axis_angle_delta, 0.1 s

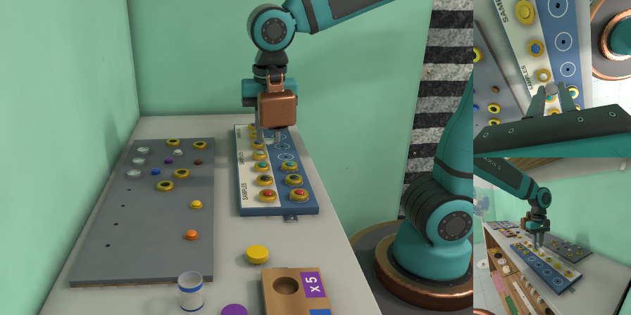R 468 101 73, 0 0 -100, -98 -19 0, 26. Camera 401 948 414, 14 -90 -42, -99 -15 -2

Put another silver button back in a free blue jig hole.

position: -3.4 -2.0 -1.0; rotation: -0.71 0.69 -0.16 0.4; gripper: 0.0
